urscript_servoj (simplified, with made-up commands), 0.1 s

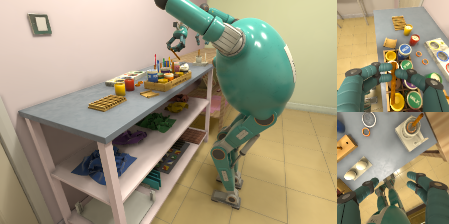R joints 70 100 -13 118 -66 112 -9, 373 -360 1043, -1 -2 -100, -55 -84 2, 61, tips 0 -40 145, 12 38 147, -12 38 147. L joints 144 47 -91 118 -67 115 81, 384 147 1042, 15 64 -76, 97 -23 0, 4, tips 0 13 130, 12 -9 131, -12 -8 131. Torso joints 399. Base. Camera -116 1144 1167, 43 -80 -41, -89 -46 -3
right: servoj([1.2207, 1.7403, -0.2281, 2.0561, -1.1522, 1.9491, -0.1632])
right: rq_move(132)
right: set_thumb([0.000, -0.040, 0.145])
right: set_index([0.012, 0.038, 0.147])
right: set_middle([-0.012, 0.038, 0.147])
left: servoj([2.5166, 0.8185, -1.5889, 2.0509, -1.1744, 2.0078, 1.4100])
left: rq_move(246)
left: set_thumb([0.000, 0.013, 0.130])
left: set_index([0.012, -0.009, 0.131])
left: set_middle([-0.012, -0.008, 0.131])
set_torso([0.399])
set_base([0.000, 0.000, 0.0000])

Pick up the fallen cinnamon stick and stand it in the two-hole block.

right: servoj([1.2240, 1.7425, -0.2253, 2.0550, -1.1487, 1.9510, -0.1631])
right: set_index([0.012, 0.039, 0.147])
left: servoj([2.5929, 0.7026, -1.6948, 2.0438, -1.1905, 2.0110, 1.4032])
left: rq_move(255)
left: set_thumb([0.000, 0.009, 0.128])
left: set_middle([-0.012, -0.003, 0.128])
set_torso([0.397])
